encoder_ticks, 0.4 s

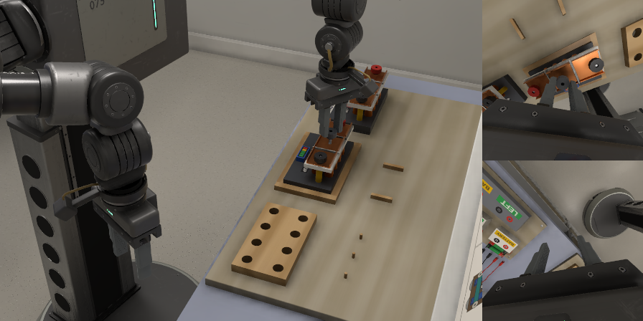R joints 120 47 -120 124 -74 13 86, 441 -325 191, 0 0 -100, -97 23 0, 55. L joints 107 35 -115 120 -70 4 150, 453 240 128, -1 0 -100, -40 -92 0, 25. Torso joints 744. Base. Camera 1039 -835 949, -49 64 -60, 80 60 -1
3409,2584,688,3455,1212,2193,3029,55,3262,2441,736,3417,1253,2098,3755,25,744,0,0,2048

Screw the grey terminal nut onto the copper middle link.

3409,2585,688,3455,1212,2193,3028,55,3245,2437,729,3410,1262,2080,3668,15,744,0,0,2048
